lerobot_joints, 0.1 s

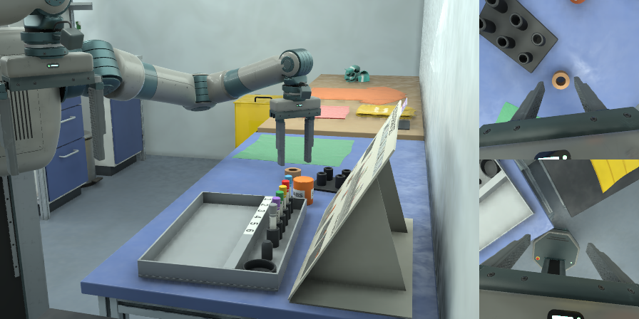R joints 104 13 -79 113 -72 98 -78, 441 25 229, 0 0 -100, 0 -100 0, 128. L joints -58 58 77 108 78 -109 -29, 208 732 55, 0 0 -100, -25 -97 0, 68. Torso joints 611. Base. Camera 1331 -247 472, -79 56 -27, 58 81 -1
{"right_j1.pos": 103.8, "right_j2.pos": 13.5, "right_j3.pos": -78.6, "right_j4.pos": 113.3, "right_j5.pos": -71.7, "right_j6.pos": 97.7, "right_j7.pos": -77.6, "right_grip.pos": 100, "left_j1.pos": -58.1, "left_j2.pos": 57.7, "left_j3.pos": 77.2, "left_j4.pos": 107.9, "left_j5.pos": 78.3, "left_j6.pos": -108.5, "left_j7.pos": -29.2, "left_grip.pos": 53, "t1.pos": 611.1, "forward.pos": 0.0, "left.pos": 0.0, "turn_left.pos": 0.0}

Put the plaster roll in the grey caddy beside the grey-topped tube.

{"right_j1.pos": 103.8, "right_j2.pos": 13.5, "right_j3.pos": -78.6, "right_j4.pos": 113.3, "right_j5.pos": -71.7, "right_j6.pos": 97.7, "right_j7.pos": -77.6, "right_grip.pos": 100, "left_j1.pos": -57.8, "left_j2.pos": 56.9, "left_j3.pos": 75.2, "left_j4.pos": 108.6, "left_j5.pos": 77.6, "left_j6.pos": -107.1, "left_j7.pos": -28.4, "left_grip.pos": 53, "t1.pos": 611.1, "forward.pos": 0.0, "left.pos": 0.0, "turn_left.pos": 0.0}
